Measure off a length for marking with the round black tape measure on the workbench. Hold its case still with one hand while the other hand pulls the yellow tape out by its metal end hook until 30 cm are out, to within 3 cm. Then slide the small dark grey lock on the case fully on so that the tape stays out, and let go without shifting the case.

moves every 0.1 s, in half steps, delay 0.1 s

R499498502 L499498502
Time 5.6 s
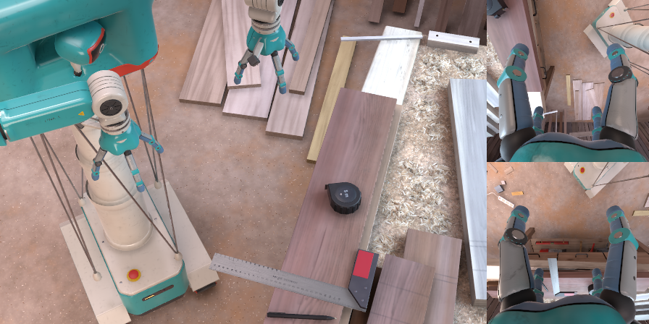C554 R429786464500600500589500545126t500427623i572500623m500572623r428500623e358733446 L503776517499600500411499455126t500573623i573500623m500427623r427500623e524732585

Ri502500499r498500499
Ri509500496r491500496
Ri512500494r488500494
Ri520500487r480500487
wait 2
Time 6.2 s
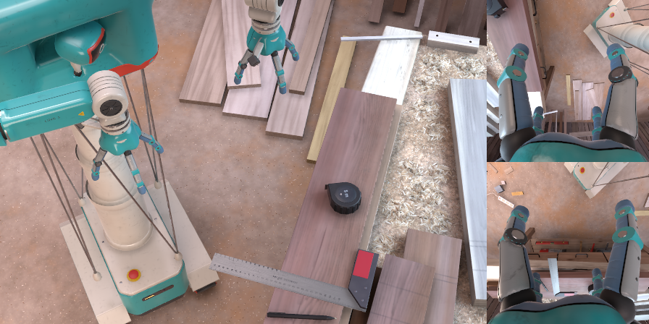C554 R429786463500600500589500545126t500427623i588500615m500572623r412500615e358733446 L503776517499600500411499455126t500573623i573500623m500427623r427500623e524732585

Ri506500496r494500496
hold
hold
R499496502 L499496502
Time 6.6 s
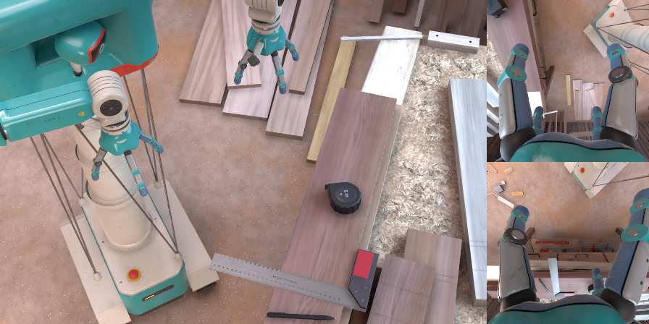C554 R429786463500600500589500545126t500427623i596500609m500572623r404500609e358733446 L503776517499600500411499455126t500573623i573500623m500427623r427500623e524732585

Re500502500 Le500504500
Re500506500 L499496502e498510499
Re499508502 Le499514497
R499494502e499510502 Le499518497
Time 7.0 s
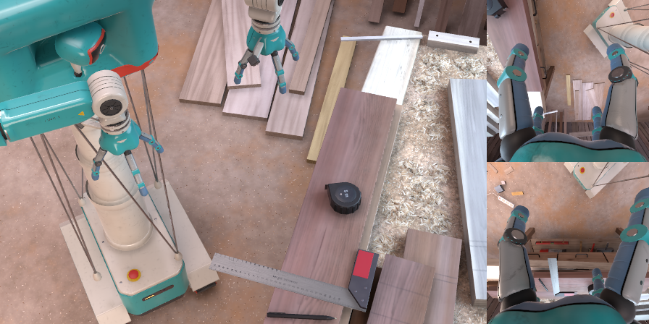C554 R429785464500600500589500545126t500427623i596500608m500572623r404500608e358734447 L503776517499600500411499455126t500573623i573500623m500427623r427500623e524733585

Re499514502 L499494502e500520496
R499496502e501516503 Le498524495
R500496500e501516503 Le499528493
Re501518503 Le499528493
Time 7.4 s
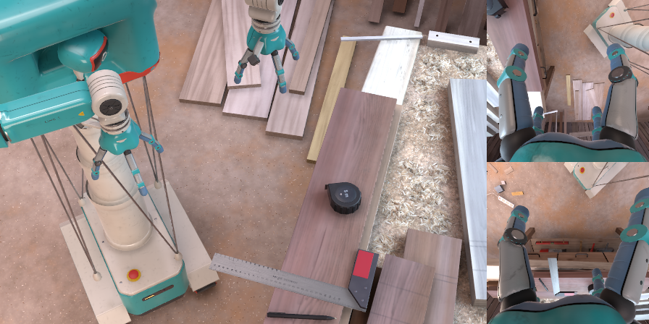C554 R429785463500600500589500545126t500427623i596500608m500572623r404500608e358738447 L503775517499600500411499455126t500573623i573500623m500427623r427500623e523739584

Re500518504 Le499526493
Re500520504 L496498503e498532490
Re502522505 Le499534488
Re502522505 Le499534488
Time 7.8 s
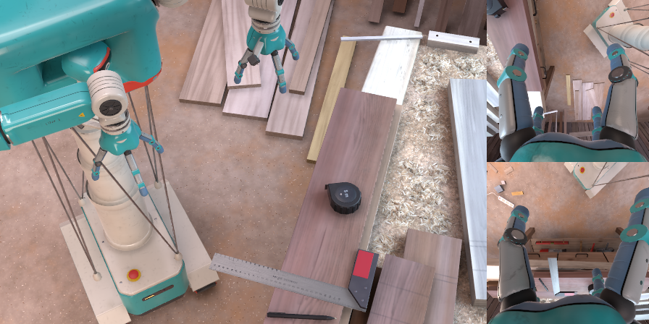C554 R429785464500600500589500545126t500427623i596500608m500572623r404500608e359742448 L503775517499600500411499455126t500573623i573500623m500427623r427500623e523745582

Re502520505 Le499532488
Re502518505 Le499528488
Re503516504 L499498502e501524489
R499498502e503516504 Le500522491
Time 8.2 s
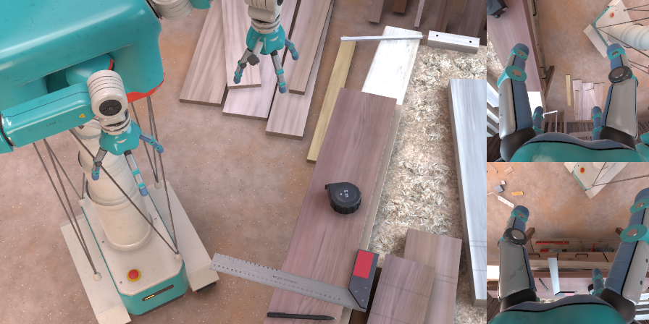C554 R429785464500600500589500545126t500427623i596500608m500572623r404500608e359745449 L503775516499600500411499455126t500573623i573500623m500427623r427500623e523750580

Re501514503 L499500502e499518493
R500500500e501510503 Le500514496
Re499506502
hold
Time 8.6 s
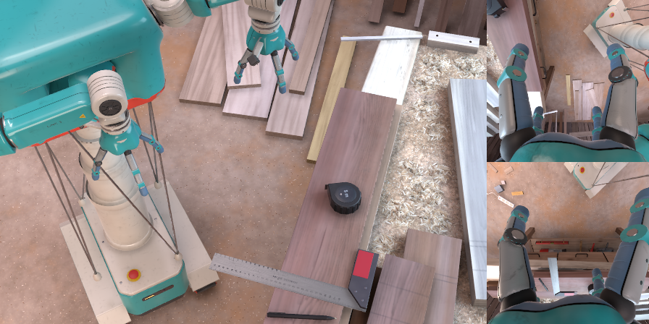C554 R429785463500600500589500545126t500427623i596500608m500572623r404500608e359748450 L503775516499600500411499455126t500573623i573500623m500427623r427500623e523754578

hold
hold
hold
hold
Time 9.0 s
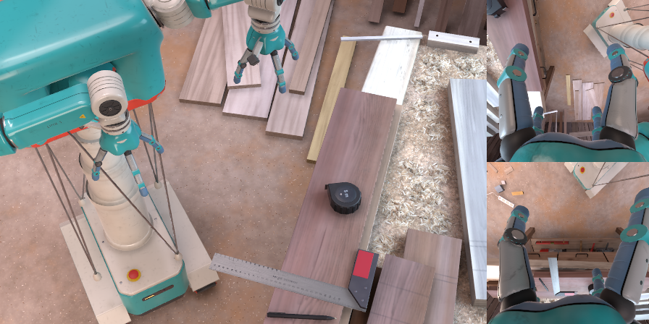C554 R429785463500600500589500545126t500427623i596500608m500572623r404500608e359748450 L503775517499600500411499455126t500573623i573500623m500427623r427500623e523755578

R500502504501502498500
R507506508504502495500
R514510513509504491500e500508496
R520514518512506488500e495506496
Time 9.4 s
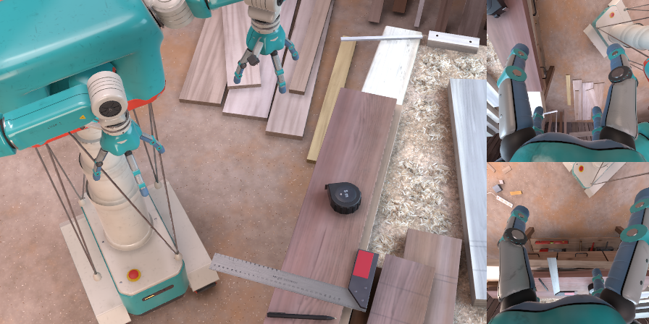C554 R430786464503600502590497544126t500427623i596500608m500572623r404500608e359749449 L503775517499600500411499455126t500573623i573500623m500427623r427500623e523755578

R527518522516510485500e495508496
R534522527520512481500e494512493
R538522533524514478500e495516491
R541520535527518475500e492518489
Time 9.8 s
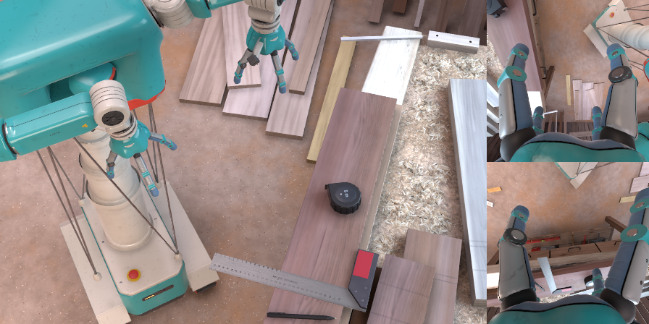C554 R437791470516598515591480535126t500427623i596500608m500572623r404500608e358751448 L503775517499600500411499455126t500573623i573500623m500427623r427500623e523755578

R546518539532522473500e492520489
R548516540537524473500e490522489
R547510537541528475500e488524488
R546504533543530474500e488524488
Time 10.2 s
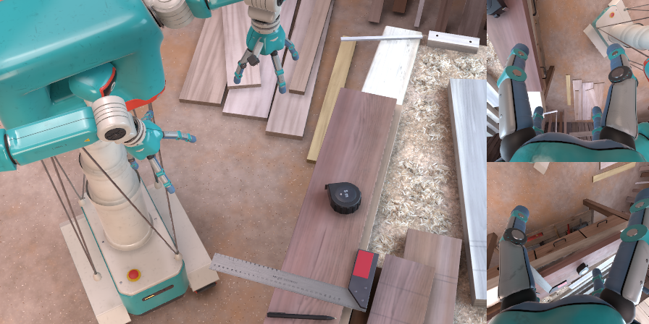C554 R447795478535588532590459515126t500427623i596500608m500572623r404500608e357755447 L503775517499600500411499455126t500573623i573500623m500427623r427500623e523755578

R548500529546534473500e488526488
R547496522549536475500e490528489
R542492513550538477500e487526490
R539488503550538477500e489526490
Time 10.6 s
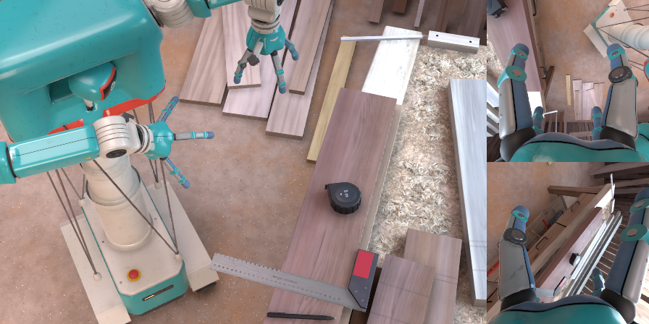C554 R459795484563562548578444470126t500427623i596500608m500572623r404500608e354761444 L503775517499600500411499455126t500573623i573500623m500427623r427500623e523755578

R535488492550540477500e489528490
R528486482550540479500e485524491
R522490473550540484500
R517492464547540485500
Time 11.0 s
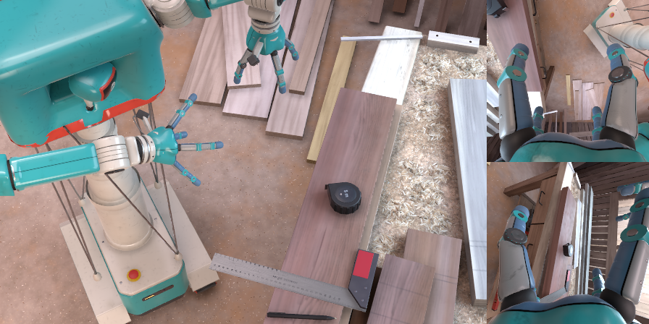C554 R466792483582536545558452434126t500427623i596500608m500572623r404500608e352765442 L503776517499600500411500455126t500573623i573500623m500427623r427500623e523755578

R512496461543538485500
R506500459540536486500
R502502459537534487500
R497504459532530488500
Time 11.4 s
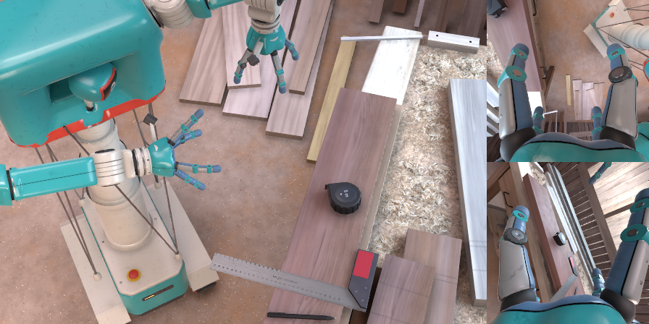C554 R470791472596511525527478406126t500427623i596500608m500572623r404500608e349772440 L503775517499600500411499455126t500573623i573500623m500427623r427500623e523755578

R493504463526526492500
R492504470521522492500e496508498
R492506474516518494500e498508499
R493504481511514496500e498508499
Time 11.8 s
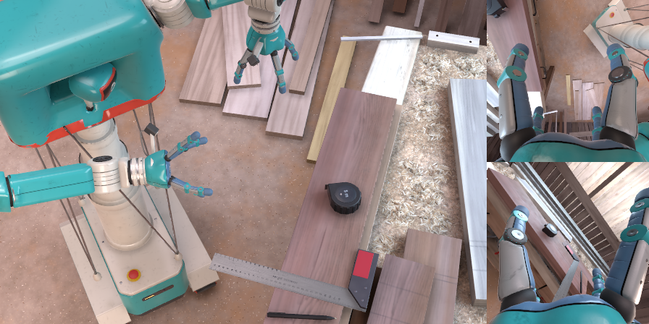C554 R469793464600503509509494401126t500427623i596500608m500572623r404500608e348774440 L503776517499600500411500455126t500573623i573500623m500427623r427500623e523755578

R494500489506508496500e500504500
R497500496
hold
R499498502500500500500
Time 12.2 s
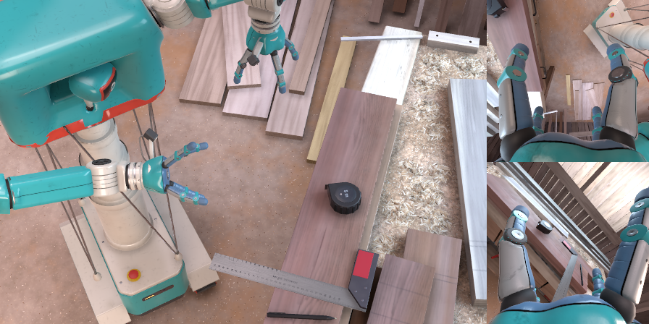C554 R468793461600500503503500400126t500427623i596500608m500572623r404500608e347775440 L503775517499600500411499455126t500573623i573500623m500427623r427500623e523755578

hold
hold
hold
hold
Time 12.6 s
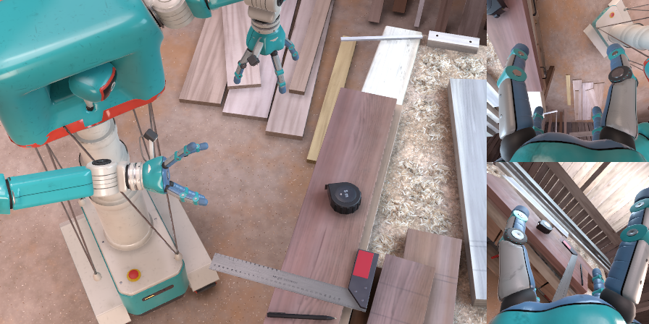C554 R468794461600500503503500400126t500427623i596500608m500572623r404500608e347775440 L503776517499600501411499455126t500573623i573500623m500427623r427500623e523755578

R498494504
hold
hold
hold
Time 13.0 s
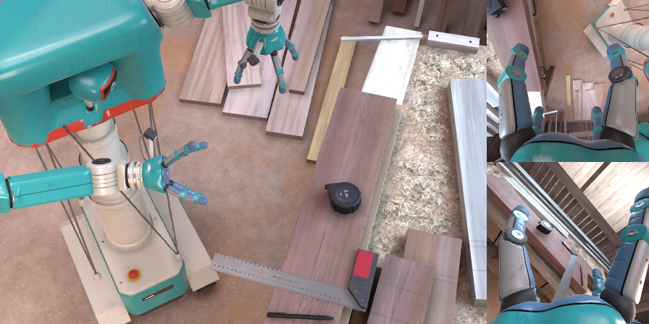C554 R468793461600500503503500400126t500427623i596500608m500572623r404500608e347774440 L503775517499600500411499455126t500573623i573500623m500427623r427500623e523755578

R499498502t500506500m500494500 L504500495500492500500t500494500i494500500m500506500r506500500e499496502
R499500502t500512500m500488500 L513502486500482500500t500488500i488500500m500512500r512500500e497488501
R499504502t500512500m500489500 L526506473497466501500t500489500i488500500m500511500r512500500e495484496
R499506502t500510499m500490499 L537510460497452501500t500496501i496500501m500504501r504500501e494482489
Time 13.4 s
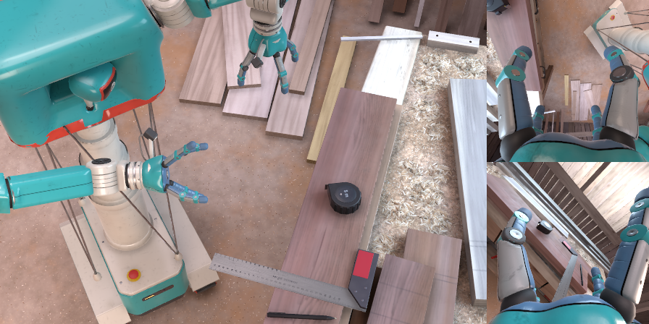C554 R468793461600500503503500400119t500434624i596500608m500566624r404500608e347774440 L505776515499600501414500449119t500566624i566500624m500434624r434500624e523753578

R499506502t500506500m500490500 L542512453497446501500t500488502i480500502m500520502r520500502e497490479
R500506500t500505500m500489500 L542512453497446501500t500501499i498500499m500503499r502500499e500502471
R499506502t500505500m500488500 L541516455497446501500t500501498e500506467
R499506502t500506500m500489500 L541518455498444499500t500502499i501500499m500499499r499500499
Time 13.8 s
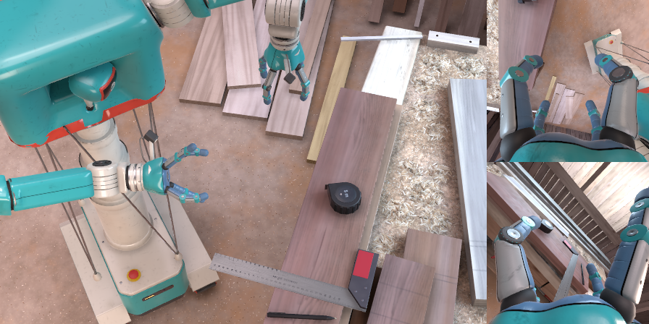C554 R468796461600500503503500400093t500445623i596500608m500551623r404500608e348777440 L515780504498600498444498417097t500558624i553500624m500447624r447500624e522752571

R499506502t500507500m500489500 L539518454498444499500i504500499m500496499r496500499
R499506502t500508500m500488500 L539520454497446501500t500499500
R499506502t500508500m500488500 L540522457497446501500
R501506503t500508500m500488500 L539522459498446499500
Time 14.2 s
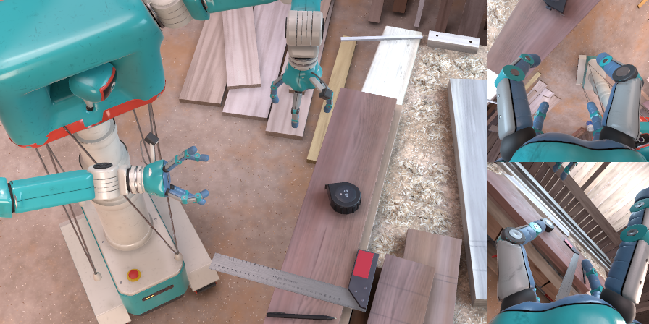C554 R468798461600500503503500400071t500454623i596500608m500538623r404500608e348779440 L524785493499600497483497401102t500558623i558500623m500442623r442500623e521754563

R498506504t500511500m500487500 L537524458498446499500
R498506504t500512500m500487500 L537528458496446500500
R499506502t500512500m500487500 L537530460496446500500
R499506502t500513500m500494500 L536532462498444499500
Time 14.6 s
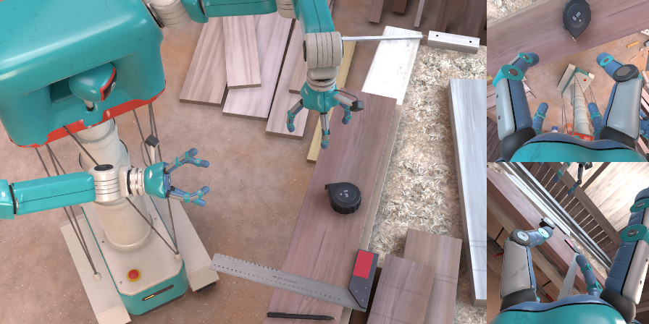C554 R468799461600500503503500400047t500465623i596500608m500525624r404500608e348780440 L532790485500600495520496402103t500559623i559500623m500442623r441500623e521756556

R499506502t500513500m500494499 L534534461498444499500
R499506502t500512500 L533536462498446499500
R499506502t500506497i499500501m500486494r501500501 L532540464497446501500
R499506502t500503500i501500500m500498500r499500500 L531542466497446501500
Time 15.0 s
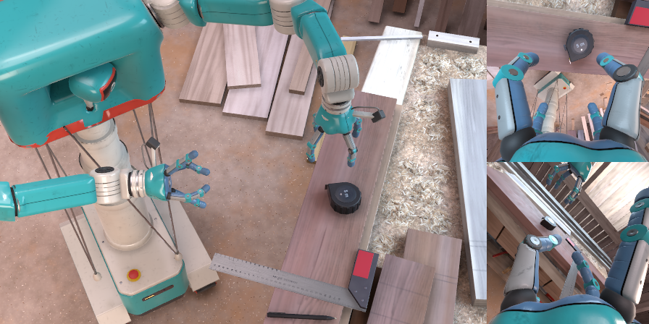C554 R468801461600500503503500400023t500481624i596500608m500517623r404500608e348782440 L540798476502600495558495419103t500559623i559500623m500442623r441500623e518759547

R499506502t500507497i499500501m500492496r501500501 L529544467498446499500
R499506502t500515493i497500503m500484490r503500503 L525544470498446499500
R499504502t500501500i499500500m500500501r501500500 L523542475497452501500
R499504502t500495503i502500498m500509505r498500498 L518538480498458499500
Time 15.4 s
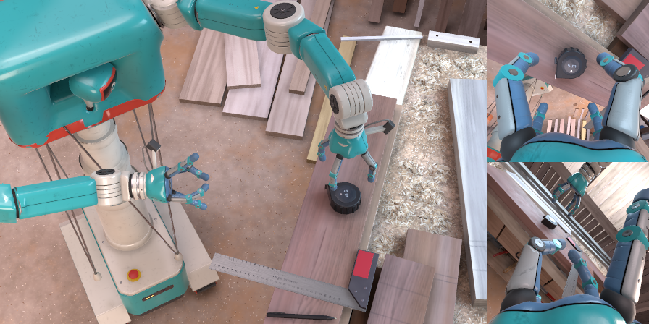C554 R468804461600500503503500400000t500492619i594500610m500503617r406500610e348784440 L547810468504600495589494454103t500559623i559500623m500442623r441500623e513766534

R499502502 L512526488498470499500
L506514492498482499500
R498498504 L503504499
hold
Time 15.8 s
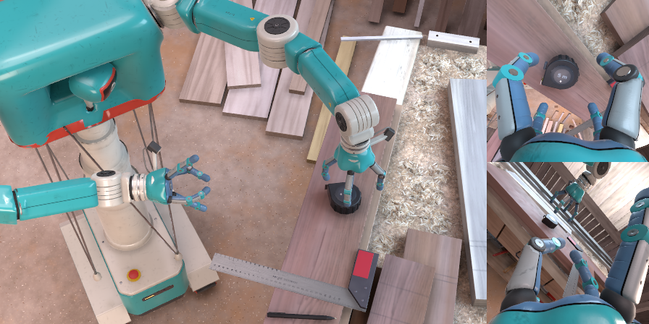C554 R468804461600500503503500400015t500485623i596500608m500514623r404500608e348785440 L550816465505600495596494472103t500559623i559500623m500442623r441500623e511768530

L499498502500500500500
hold
hold
hold
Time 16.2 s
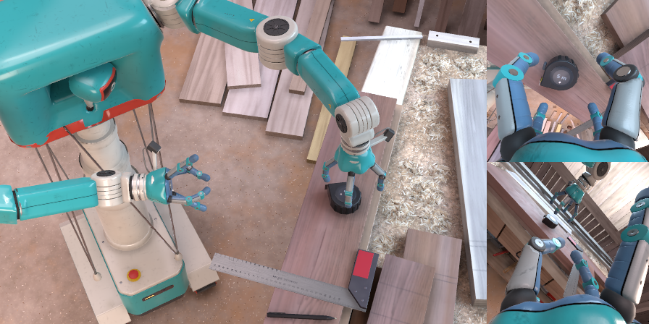C554 R468804461600500503503500400017t500485623i597500608m500515623r403500608e348785440 L550816465505600495596494473103t500559623i559500623m500442623r441500623e510768530

hold
L499494502
L498492504
hold
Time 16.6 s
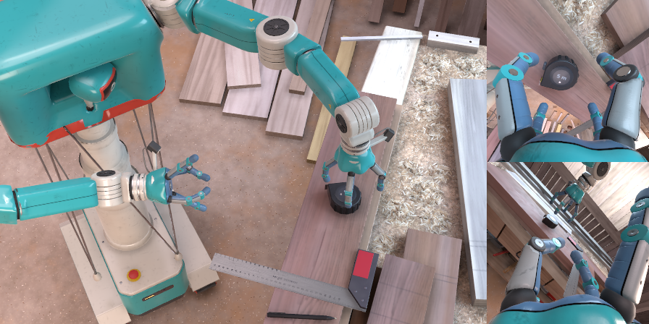C554 R468804461600500503503500400017t500485623i597500608m500515623r403500608e348785440 L550816465505600495596494473103t500559623i559500623m500442623r441500623e510768530

hold
hold
L496504500t500496500i496500500m500504500r504500500
L492514498500502500500t500493500i490500501m500510501r510500501
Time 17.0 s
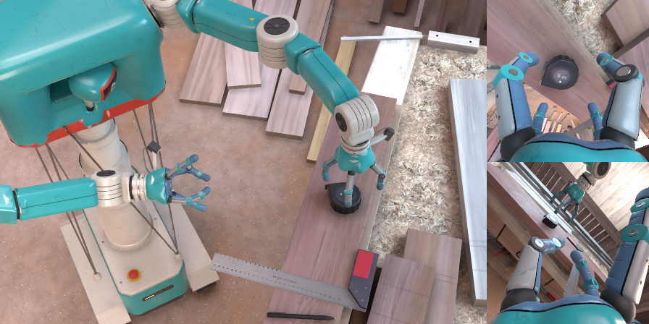C554 R468804461600500503503500400017t500485623i597500608m500515623r403500608e348785440 L550815465505600495596494473103t500559623i559500623m500442623r441500623e511768530

L493526501502502501500t500497500i497500500m500503500r503500500
L495534502502502501500t500493500i489500500m500511500r511500500
L496538500502504501500t500501500i502500500m500498500r498500500
L497538501
